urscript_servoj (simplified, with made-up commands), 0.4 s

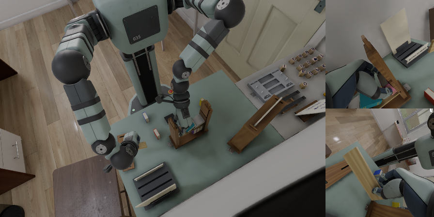R joints 117 12 -3 75 -26 -74 -160, 481 -238 161, 10 19 -98, -98 21 -6, 1, tips 13 34 105, 20 47 106, 5 47 106, -8 31 49. L joints 108 5 55 104 43 30 12, 498 -53 147, 0 -31 -95, -100 -1 0, 27, tips 12 -11 105, 13 -63 106, 5 -37 54, -9 -35 48. Torso joints 777. Base. Camera 748 -182 891, -44 14 -89, 46 88 -9
right: servoj([2.0487, 0.2098, -0.0438, 1.3082, -0.4478, -1.2922, -2.7949])
right: rq_move(253)
right: set_thumb([0.013, 0.034, 0.105])
right: set_index([0.020, 0.047, 0.106])
right: set_middle([0.005, 0.047, 0.106])
right: set_ring([-0.008, 0.031, 0.049])
left: servoj([1.8833, 0.0833, 0.9673, 1.8140, 0.7484, 0.5158, 0.2059])
left: rq_move(171)
left: set_thumb([0.012, -0.011, 0.105])
left: set_index([0.013, -0.063, 0.106])
left: set_middle([0.005, -0.037, 0.054])
left: set_ring([-0.009, -0.035, 0.048])
set_torso([0.777])
set_base([0.000, 0.000, 0.0000])

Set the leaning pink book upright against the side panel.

right: servoj([2.0495, 0.2096, -0.0441, 1.3090, -0.4478, -1.2920, -2.7949])
right: rq_move(255)
right: set_thumb([0.015, 0.052, 0.097])
right: set_index([0.018, 0.038, 0.102])
right: set_middle([0.005, 0.038, 0.101])
right: set_ring([-0.008, 0.032, 0.050])
left: servoj([1.8824, 0.0833, 0.9668, 1.8138, 0.7479, 0.5167, 0.2060])
left: rq_move(138)
left: set_thumb([0.012, -0.003, 0.105])
left: set_index([0.013, -0.074, 0.105])
left: set_middle([0.005, -0.036, 0.058])
left: set_ring([-0.009, -0.034, 0.051])
set_base([0.000, 0.000, 0.0003])
